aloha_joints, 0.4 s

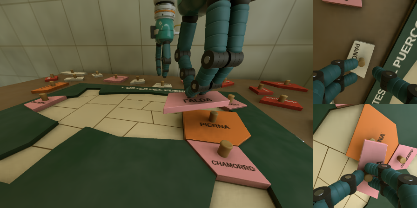R joints 120 53 -84 126 -78 79 79, 350 -57 84, -1 -1 -100, -95 -31 1, 2, tips 0 -9 145, 12 8 147, -12 11 147. L joints 113 25 -78 59 96 -89 67, 576 -25 58, -1 -1 -100, -99 -16 2, 20, tips 0 19 145, 12 -18 146, -12 -18 146. Torso joints 425. Base. Head 0 28. Camera 193 0 132, 88 0 -47, 0 -100 0
[1.970, 0.440, -1.358, 1.025, 1.668, -1.549, 1.162, 0.16, 0.000, 0.019, 0.145, 0.012, -0.018, 0.146, -0.012, -0.018, 0.146, 2.093, 0.927, -1.461, 2.205, -1.363, 1.384, 1.387, 0.01, 0.000, -0.009, 0.145, 0.012, 0.008, 0.147, -0.012, 0.011, 0.147, 0.425, 0.000, 0.000, 0.000, -0.001, 0.490]

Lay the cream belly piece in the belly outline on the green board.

[1.947, 0.435, -1.365, 1.022, 1.652, -1.529, 1.155, 0.16, 0.000, 0.019, 0.145, 0.012, -0.018, 0.146, -0.012, -0.019, 0.146, 2.101, 0.730, -1.500, 2.122, -1.414, 1.337, 1.712, 0.00, 0.000, -0.006, 0.144, 0.012, 0.007, 0.146, -0.012, 0.007, 0.146, 0.426, 0.000, 0.000, 0.000, -0.001, 0.489]
